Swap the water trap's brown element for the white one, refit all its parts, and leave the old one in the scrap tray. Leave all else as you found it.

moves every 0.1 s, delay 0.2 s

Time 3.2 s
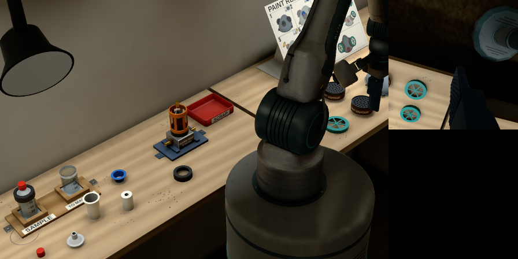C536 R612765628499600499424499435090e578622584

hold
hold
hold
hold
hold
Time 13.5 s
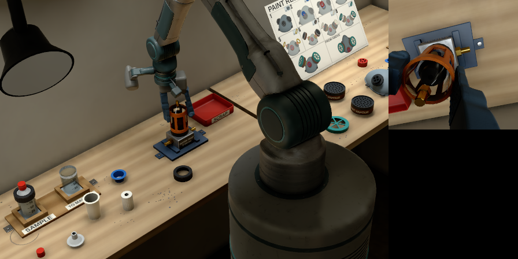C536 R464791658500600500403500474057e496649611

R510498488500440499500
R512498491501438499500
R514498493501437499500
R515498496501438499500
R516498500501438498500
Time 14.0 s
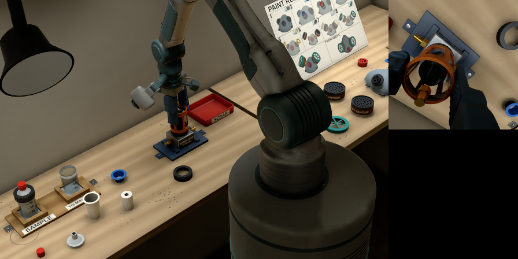C536 R469790653499600499476499403057e498646610

R515498503502438498500
R514498506502437498500
R512498509502437499500
R510498511503437499500
R507498513503438499500
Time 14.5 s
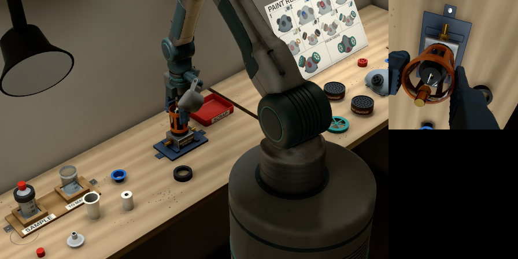C536 R476790656500600498576499435057e502645612

R504498513503440500500
R501498511502450500500
R500498508502463500511
R500498504502480500500
R501498501
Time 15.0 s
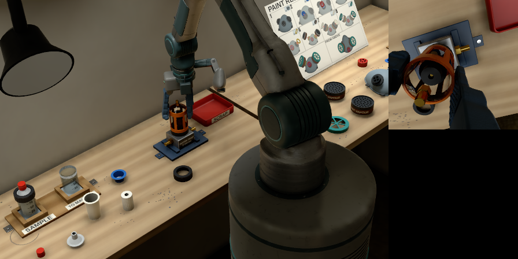C536 R477790662501600499597500523057e503647614

hold
R501499498501504501500
R502499494500521501500
R503499489500540500500
R500499485500555500500
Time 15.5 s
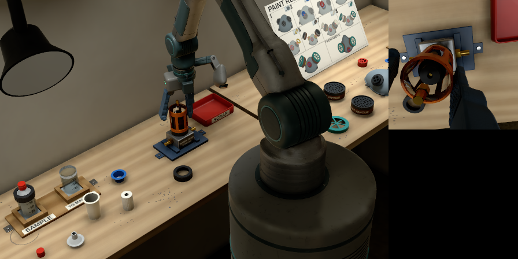C536 R478790662500600500598500518068e504646614

R496499483500560500500
R492498484500562501500
R489499486500563501500
R487499489500563501500
R486499492499563501500
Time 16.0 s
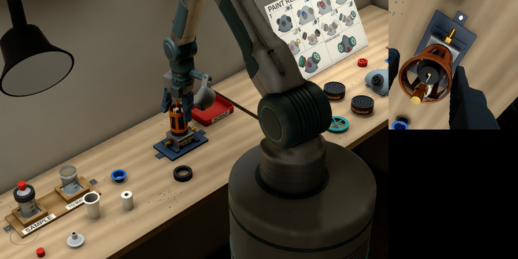C536 R475790655500600500566500425068e502644611

R484498495499563501500
R484499499500563501500
R485499503500562501500
R486499506500562501500
R488498510500563501500
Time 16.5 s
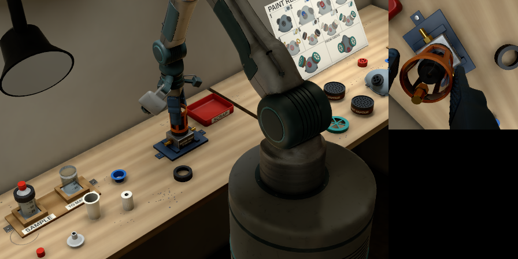C536 R468790653501600500462500407068e497646609

R491498511500561501500
R495499510500550501500
R499499508500537501478
R501499504501520500500
R501498501501507500500
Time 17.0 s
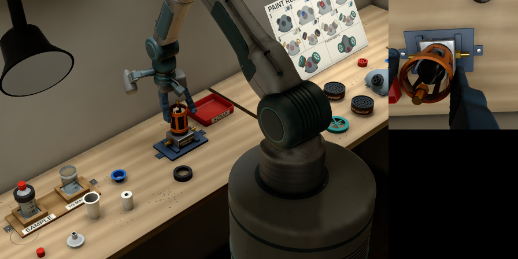C536 R464790658500600499403500476068e496649611

R501498499
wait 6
R501497499
hold
hold
R503497494500479500500
R505497490500458500500
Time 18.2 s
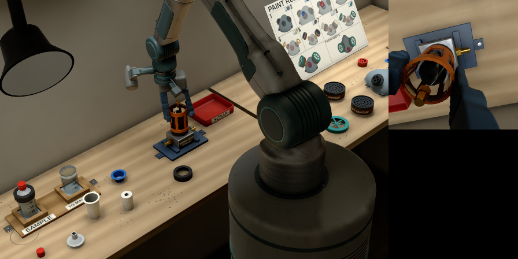C536 R464790659500600500402500482058e496649611

R508497488500444500500
R511497489500440500500
R513497491500437499500
R515497493500437499500
R516497497501437499500
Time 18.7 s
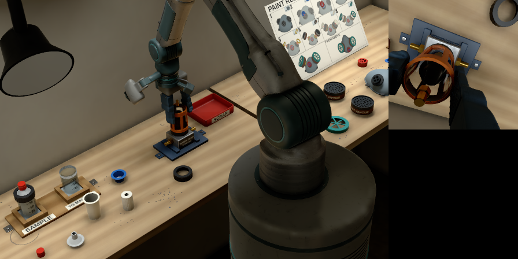C536 R467790654499600500445499417058e498646610

R516497500501437498500
R516497503501437498500
R515497506502437498500
R512497509502438499500
R510496511502438499500
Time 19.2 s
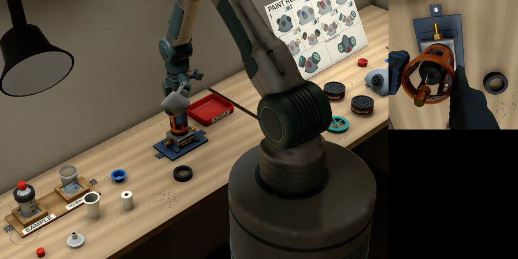C536 R474790654499600498550499414058e502644611

R507496513502438499500
R505495513503439499500
R502495511502450500500
R500494507502463500500
R500494503501480500500
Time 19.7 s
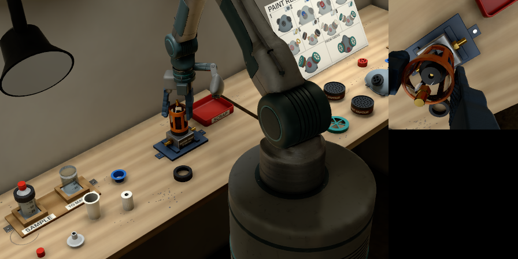C536 R477790661501600499600499504058e504646613

R501495500
hold
hold
R500498498500500500500
hold
hold
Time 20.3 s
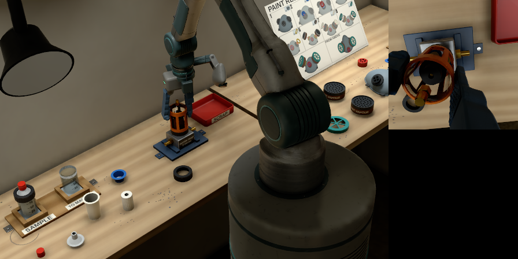C536 R477790662501600500596499529058e504646614

hold
R500499499
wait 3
R500498499500500500510
R501497499
R502495498500500501500
R502495498
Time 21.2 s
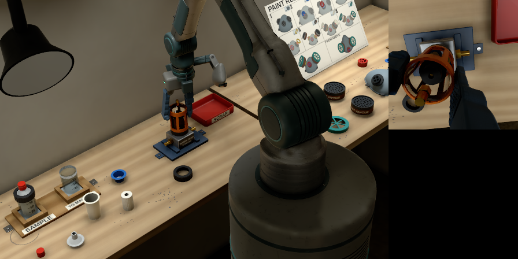C536 R477790662501600500596499529058e503647614

R502497497500505500500
R502499493500523500500
R502500488500542500500
R500501485500555500500
R496501484500561500500
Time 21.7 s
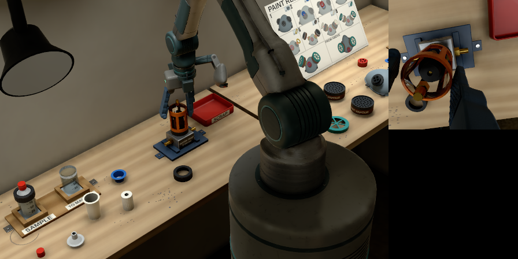C536 R478789661500600500600500509068e504645613

R492500484500563501500
R489499486500563501500
R487499489500562501500
R486499492500562501500
R485499496500563501500
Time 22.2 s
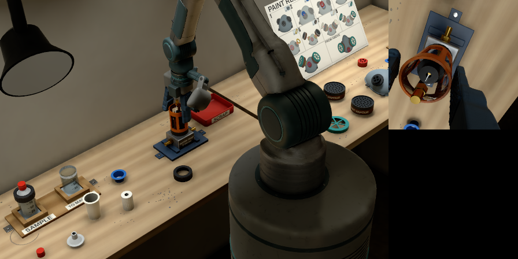C536 R475789654500600500555500417068e501644610

R484498500499563501500
R484498503499563501500
R486499506500562501500
R489499509500563501500
R492498511500559501500
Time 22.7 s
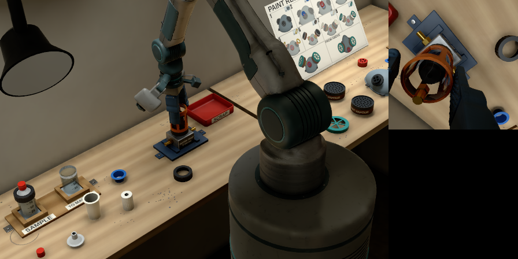C536 R467789654500600499450500413068e497646609

R496498511500547501500
R499499507501532500478
R501499503501518500500
R501499502501509500500
hold
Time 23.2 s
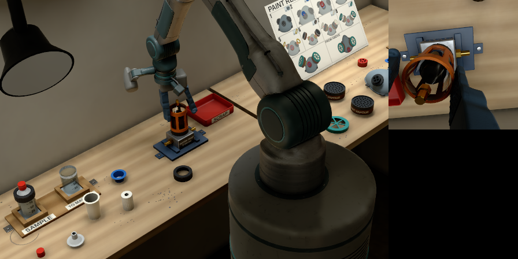C536 R464789658500600499403500478065e496648611

R502499499500496500500
R503499495500476500500
R505499491500457500500
R508499489500443500500
R511499490500438500500
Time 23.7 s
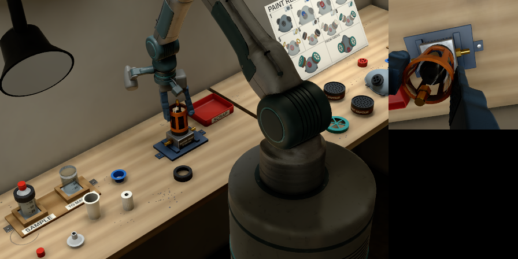C536 R464789657500600500407500463057e497647610

R513499492500436499500
R515499494500436499500
R515499497500436499500
R516499500501436498500
R515499504501437498500
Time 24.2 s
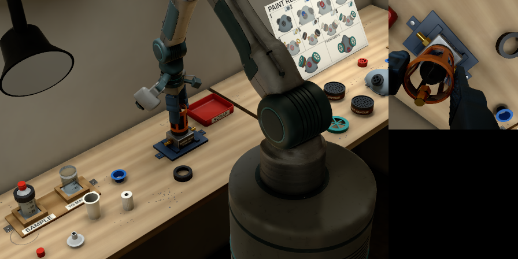C536 R470789653499600499488499401057e500644610

R514499506502437498500
R512498509502437498500
R510497511502437499500
R506496512502437499500
R504496512502440499500
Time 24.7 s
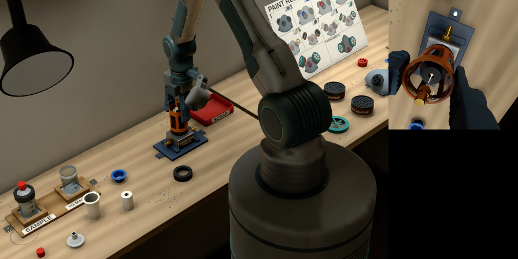C536 R477789657500600499584499445057e503644612

R502495509502451500500
R501494506502465500500
R500495502501482500500
R500498500
R500499499500499499500
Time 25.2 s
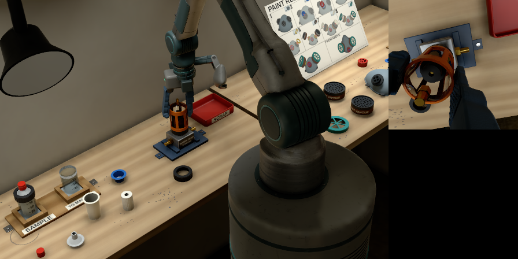C536 R477788662500600500596500527057e504645613

hold
hold
R501496499
R501492499
R501484499
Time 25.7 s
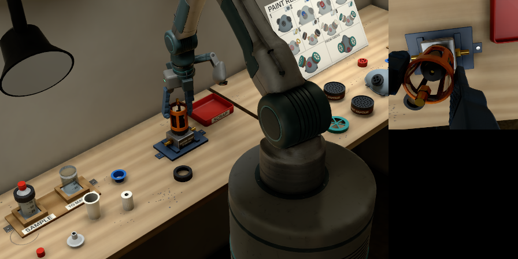C536 R477788662500600500596500529057e504645613

R500476499
R500470498
R500469498
R500469498
R501469499500501500500
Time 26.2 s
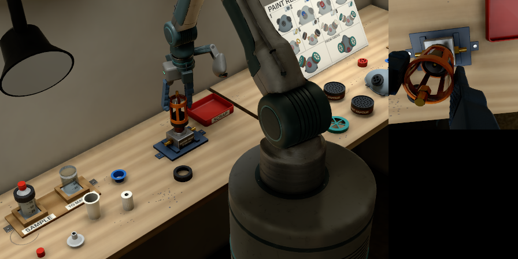C536 R478778662501600500596499529057e507638608

R504470496500506500500
R508472493500514501500
R515479487500529501500
R521488481499542500500
R523498477499550500500
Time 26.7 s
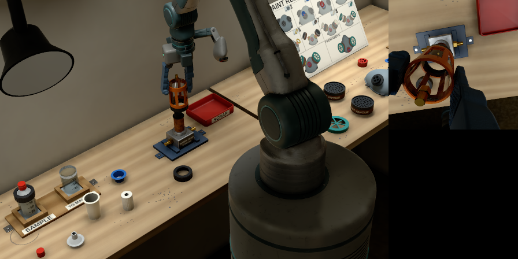C536 R480764661500600501599500516057e512629601

R522506477500552500500
R520516478500553500500
R518526479499553501500
R516532481499553501500
R516534483500553500500
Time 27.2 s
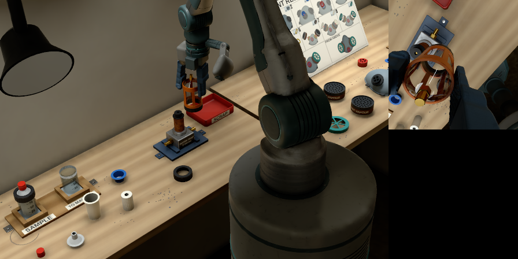C536 R491767650501600500574500433057e516626599

R515534485500553500500
R514535487500552501500
R513535490500551501500
R512534493500547500500
R509532495500534500500
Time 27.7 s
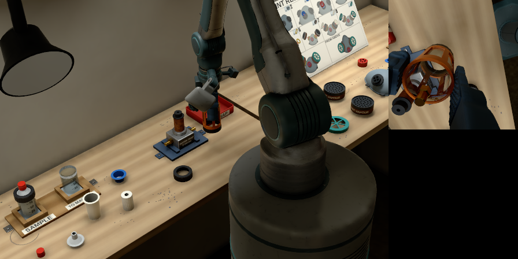C536 R498785643500600499490499400057e514635608

R505530497501520500500
R502525498
R500519499501502500500
R500511499
R500505498
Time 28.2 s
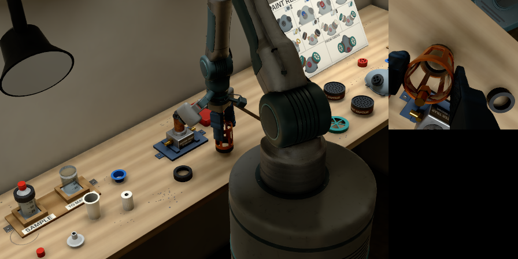C536 R502801642501600499449500414057e512645617

hold
R500500499500500500500
hold
hold
R500499499
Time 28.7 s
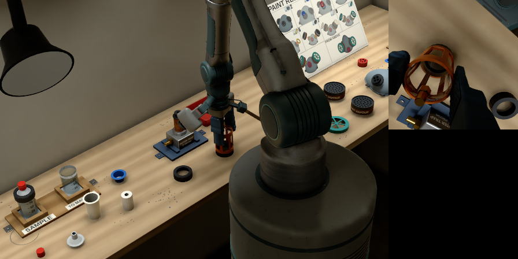C536 R502803642500600500449500414057e512646618

hold
hold
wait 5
R500499499500500500511
hold
hold
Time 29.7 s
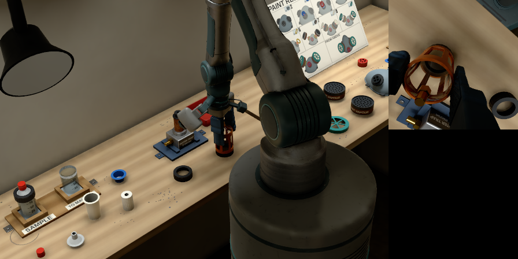C536 R502803642500600499449500414057e512646618

hold
hold
R500496497
R499493496
R498484496
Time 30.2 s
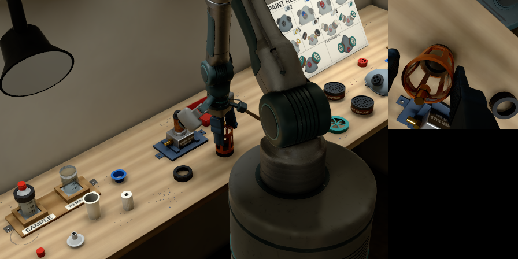C536 R502803642500600499449500414068e512646618

R499472498
R500461499
R500456499500501500497
R497457499500504500500
R493459502499510500490
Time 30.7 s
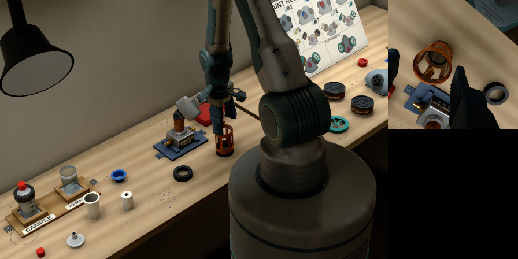C536 R502788641500600500449500414068e515635609

R485468508498523501500
R476478515498538503493
R471490519498549503500
R471496521498553504492
R473499521499554504500
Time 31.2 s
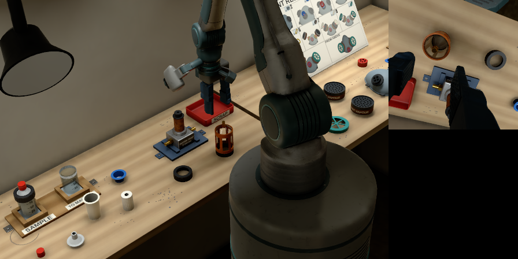C536 R493774647497600498414496449052e516629602

R476498520500554505494
R478498519501554505500
R479498518502554505500
R480499516503553504500
R482499514503552503500
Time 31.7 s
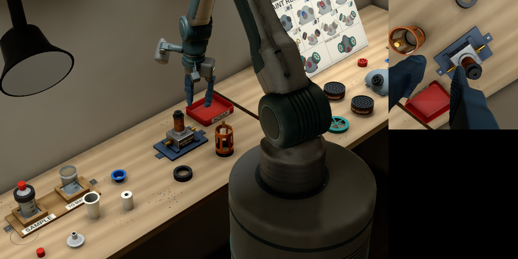C536 R480774657490599503409490540038e512633605

R483500512503551503500
R484503510503549503500
R487510507503541502500
R491519504503528501500
R496524501502515500500
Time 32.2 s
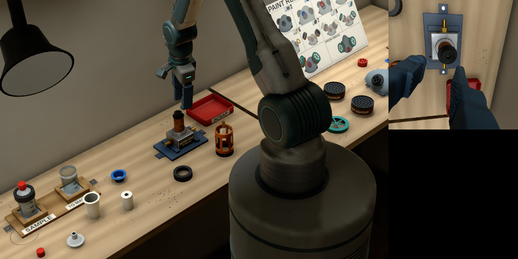C536 R471777664495599515471484594038e505636605

R499523499501506500500
R501517498
R501509497
R501503496500500500475
hold
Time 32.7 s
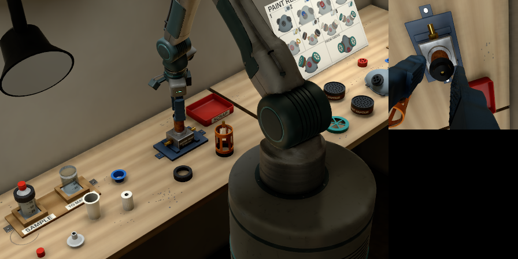C536 R470787664497598517484482597038e500643609

hold
hold
hold
R500499499
hold
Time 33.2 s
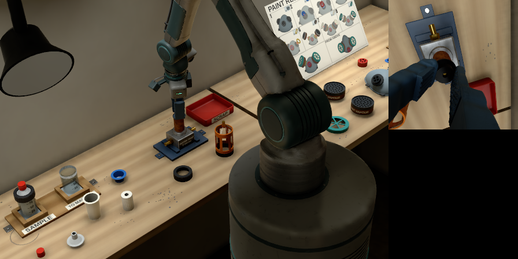C536 R470787663497598517484482597022e500643609

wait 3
R500500499
hold
hold
R498500499500489500500
R497500498500477500500
R497500497500466500500
R497500497500460500500
R497500496500457500500
R497500495500455500500
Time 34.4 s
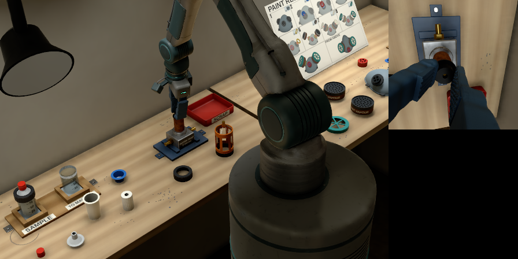C536 R469787663491598515452483586022e502643610

R498500495501454499500
R498500494501451499500
R499500493500446499500
R500500492500441500500
R502500492500438500500
